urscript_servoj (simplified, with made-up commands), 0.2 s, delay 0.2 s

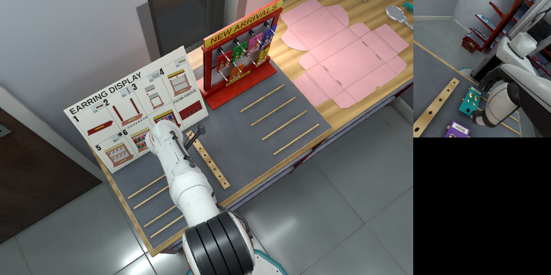R joints 9 38 96 -36 100 142, 488 -110 52, -1 1 -100, -100 0 1, 71, tips 22 20 177, 34 112 178, 9 112 178, -14 57 94, -31 55 85. Torso joints 573. Base. Camera 309 -17 1096, 30 -20 -93, -56 -83 0
servoj([0.1594, 0.6586, 1.6802, -0.6336, 1.7499, 2.4821])
rq_move(123)
set_thumb([0.022, 0.020, 0.177])
set_index([0.034, 0.112, 0.178])
set_middle([0.009, 0.112, 0.178])
set_ring([-0.014, 0.057, 0.094])
set_little([-0.031, 0.055, 0.085])
set_torso([0.573])
set_base([0.000, 0.000, 0.0000])

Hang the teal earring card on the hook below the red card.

servoj([0.1546, 0.6832, 1.6864, -0.6183, 1.7019, 2.5077])
set_middle([0.009, 0.113, 0.178])
set_ring([-0.014, 0.057, 0.093])
set_little([-0.030, 0.056, 0.085])
set_base([0.000, 0.000, 0.0001])
